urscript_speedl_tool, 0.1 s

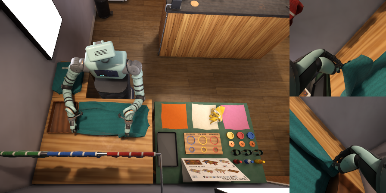R -549 1428 236, 0 97 -26, -1 -26 -97, 0, tips 15 37 102, 19 48 105, 3 46 104. L -86 1331 199, 0 98 -20, 1 20 98, 0, tips 13 -45 101, 19 -46 106, 4 -36 100. Base. Camera 1495, 4 93 37, 100 -4 0

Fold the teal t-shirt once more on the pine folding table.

speedl(in_tool([0.000, 0.000, 0.000, 0.00, 0.00, 0.00]), a=5) # right
rq_move(255) # right
set_thumb([0.000, 0.000, 0.000]) # right
set_index([0.000, 0.000, 0.000]) # right
set_middle([0.000, 0.000, 0.000]) # right
speedl(in_tool([0.000, 0.000, 0.000, 0.00, 0.00, 0.00]), a=5) # left
rq_move(255) # left
set_thumb([0.000, 0.000, 0.000]) # left
set_index([0.000, 0.000, 0.000]) # left
set_middle([0.000, 0.000, 0.000]) # left
set_base([0.000, 0.000, 0.00])
